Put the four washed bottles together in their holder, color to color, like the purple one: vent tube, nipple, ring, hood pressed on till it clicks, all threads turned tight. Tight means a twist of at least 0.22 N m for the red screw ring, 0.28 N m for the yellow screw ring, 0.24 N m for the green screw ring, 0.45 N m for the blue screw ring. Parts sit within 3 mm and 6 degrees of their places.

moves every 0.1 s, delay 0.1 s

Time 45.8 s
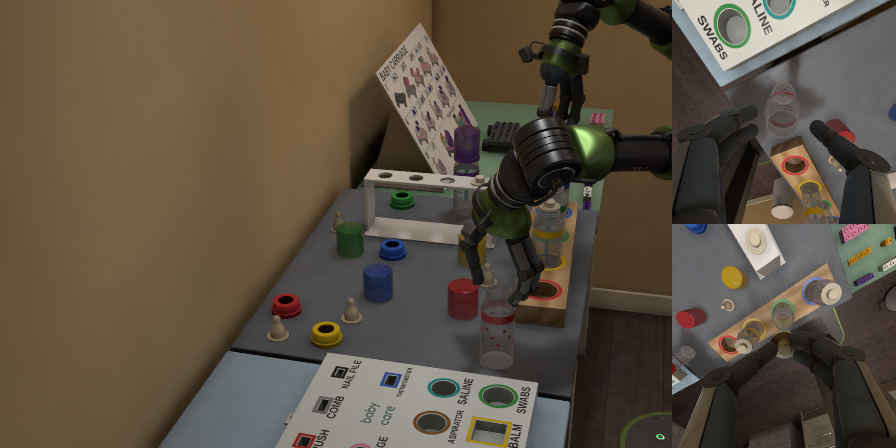C526 R586639625500600501567499574015t500484645i512516647m488517647e672615666 L549666541500600500432500573056t500538645i512464647m488464646e640615561

R502549501 L502523501
R501543501 L502512501
R502534501
R501524501
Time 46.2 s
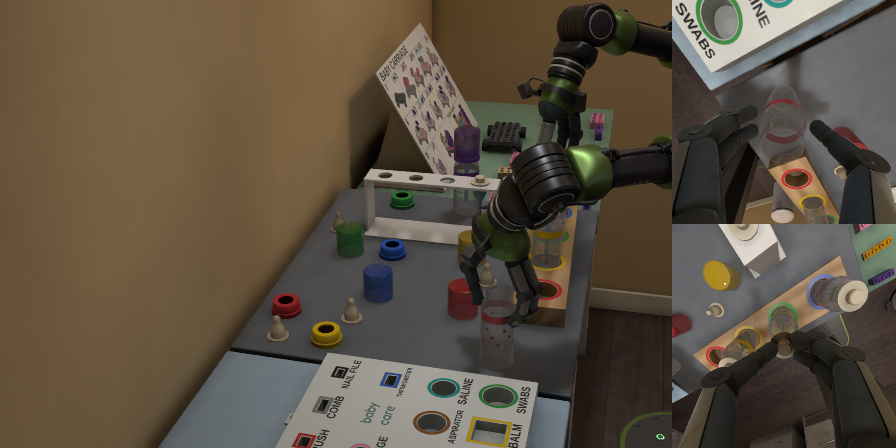C526 R586655625500600501568499574015t500484645i512516647m488517647e677616668 L549674541500600500432501574056t500538645i512464647m488464646e640615561

R501514501
hold
hold
hold
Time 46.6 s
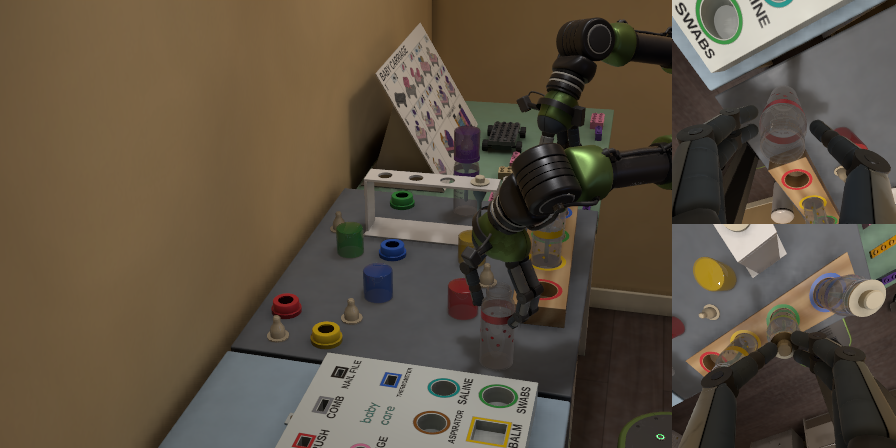C526 R586660625500600501568500574015t500484645i512516647m488517647e678616668 L549674541500600500432500574056t500538645i512464647m488464646e641615561

R502499500m500492497 L500499500t500496500i500504500m500504500
R502498500t500505498i500495498m500495498 L499498500t500495500i500505500m500505500
R501497500t500497500i500502499m500502499 Li500505500
R501495501t500491501i500507500m500506500 Lt500495500i500505500m500505500
R500482502t500490501i500508500m500507500 Lt500495500i500505500m500505500
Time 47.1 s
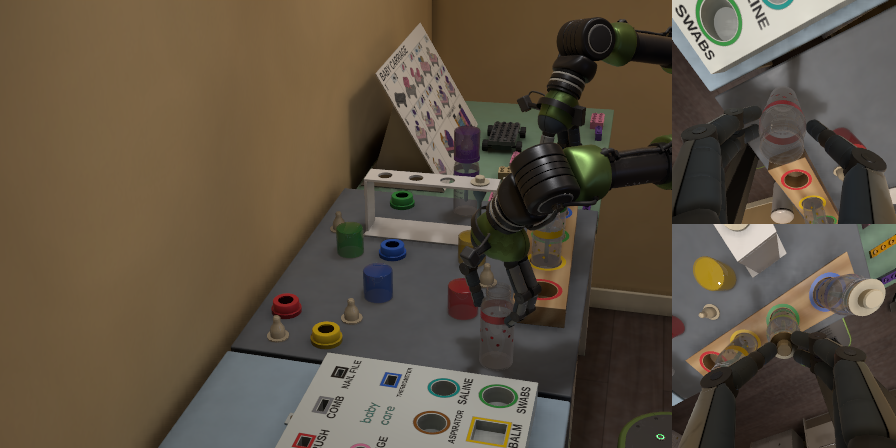C526 R586659625500600501568499574017t500483645i512517646m488518646e678616668 L548674541500600500432500574048t500533645i512468647m488468647e640615561

R497469504500499500500 Li500505500m500505500
R484460511500498500500t500497500 Lt500498500i500502500m500501500
R469463520500496500500m500501500 L502497501t500494499i500504499m500504499
R455478529500495500500 L505490506t500490497i500507498m500507498
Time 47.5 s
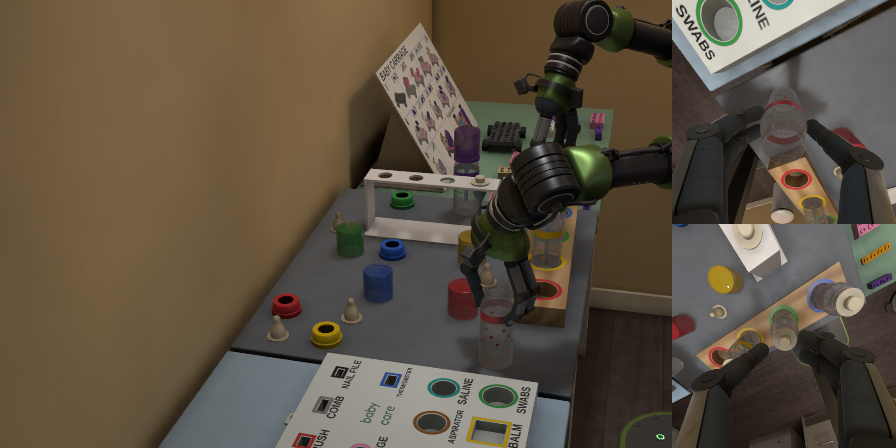C526 R583650627499600501567500574032t500475646i512524647m488524647e676615668 L549673541500600500432500574044t500532646i512470647m488470647e640615561

R447495534500494500500 L510481513t500489497i500508498m500508498
R445511536500493500500 L518473526t500489497i500509498m500509498
R447520535499493500500 L525470536
R457527529499495500500 L531471545
